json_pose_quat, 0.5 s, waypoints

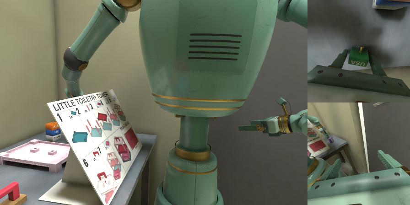R 146 -257 140, 71 65 -28, 68 -73 3, 110. L 336 558 27, 12 -7 -99, 50 87 0, 66. Base. Camera -631 124 346, 99 3 -16, 4 -100 4
{"right": {"position": [0.146, -0.257, 0.140], "rotation": [0.210, -0.741, -0.302, -0.562], "gripper": 0.110}, "left": {"position": [0.336, 0.558, 0.027], "rotation": [0.069, 0.257, 0.964, -0.018], "gripper": 0.066}, "base": [0.000, 0.000, 0.000]}

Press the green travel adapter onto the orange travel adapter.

{"right": {"position": [0.146, -0.257, 0.141], "rotation": [0.207, -0.742, -0.298, -0.563]}, "left": {"rotation": [0.070, 0.255, 0.964, -0.020], "gripper": 0.038}, "base": [0.000, 0.000, 0.001]}
